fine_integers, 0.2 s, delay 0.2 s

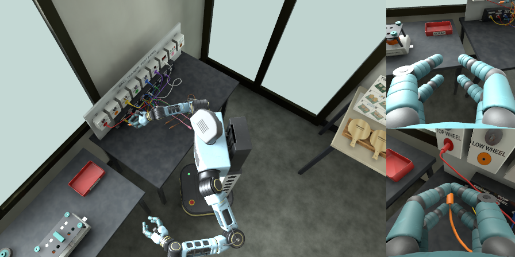R 496 -275 212, 83 -9 -55, -10 -99 0, 0, tips 19 -4 130, 19 5 131, -19 7 131, -19 -9 131. L 403 357 254, 58 -70 -42, -77 -64 0, 21, tips 19 19 131, 19 -19 131, -19 -19 131, -19 19 131. Base. Camera 232 569 1731, -7 -45 -89, -99 10 3
49561,-27473,21196,27210,-1403,14652,0,1856,-410,12996,1857,540,13083,-1857,675,13071,-1857,-932,13079,40326,35725,25408,21040,-9838,13441,2137,1857,1870,13128,1857,-1887,13114,-1857,-1906,13102,-1857,1883,13102,0,0,0

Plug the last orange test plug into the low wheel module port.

51450,-29058,21884,23732,-5038,16032,0,1856,1663,11731,1857,-2694,10816,-1857,-2474,10907,-1857,2328,10917,40332,35722,25403,21031,-9833,13444,2181,1857,1890,13134,1857,-1922,13123,-1857,-1940,13111,-1857,1917,13112,-1,2,2
